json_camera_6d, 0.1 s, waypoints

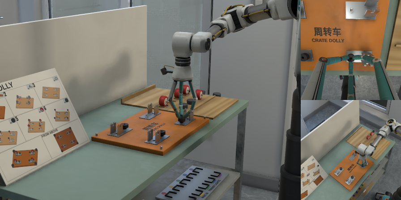R 125 59 1913, 0 96 28, 85 -15 51, 16, tips 0 -14 199, 13 8 199, -12 7 199. Base. Camera 636, 0 -96 -27
{"arm": {"position": [0.125, 0.059, 1.913], "rotation": [-0.532, -0.233, 0.814, 0.847, -0.148, 0.511], "gripper": 0.016, "thumb": [0.000, -0.014, 0.199], "index": [0.013, 0.008, 0.199], "middle": [-0.012, 0.007, 0.199]}, "base": [0.000, 0.000, 0.000]}

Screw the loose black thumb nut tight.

{"arm": {"position": [0.125, 0.066, 1.915], "rotation": [-0.091, -0.272, 0.958, 0.996, -0.024, 0.088], "gripper": 0.016, "thumb": [0.000, -0.014, 0.199], "index": [0.013, 0.007, 0.199], "middle": [-0.012, 0.006, 0.199]}, "base": [0.000, 0.000, 0.000]}
